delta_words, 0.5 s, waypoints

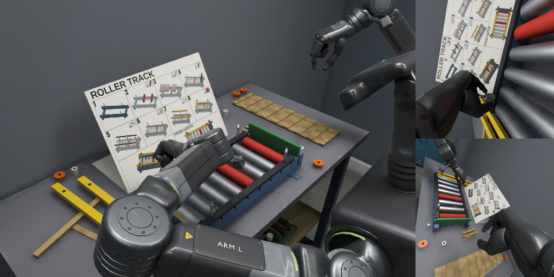R 346 411 997, -18 98 -2, -98 -18 -10, 9, tips 15 30 124, 16 64 126, 6 43 74, -10 40 66, -21 39 60. L -99 598 704, -54 84 -4, 27 13 -96, 12, tips 15 -28 124, 16 -66 125, 7 -44 69, -10 -41 63, -22 -40 56. Base. Camera 693, 1 56 83, 100 -2 0

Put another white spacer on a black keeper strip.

R open 1t500500500i500500500m500500500r500500500l500500500 L left 20 up 47 near 6 cw 1 open 2t500501500i499499500m499500503r500500503l501500503 B500500500
